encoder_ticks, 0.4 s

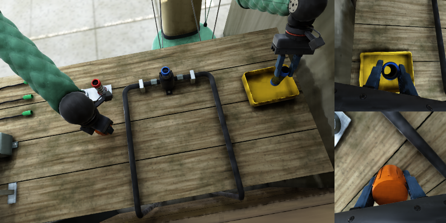R joints 65 64 -88 97 -104 71 -108, 729 -477 54, 0 0 -100, 60 80 0, 52. L joints 8 -7 -2 122 1 -98 167, 704 158 137, 51 -13 -85, -25 -97 0, 31. Torso joints 843. Camera 980 -245 809, -32 0 -95, 20 98 -6
2791,2776,1042,3151,863,2853,823,52,2139,1973,2024,3434,2057,929,3950,31,843

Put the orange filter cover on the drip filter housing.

2837,2803,1060,3202,890,2913,628,40,2139,1973,2024,3433,2057,929,3950,20,843
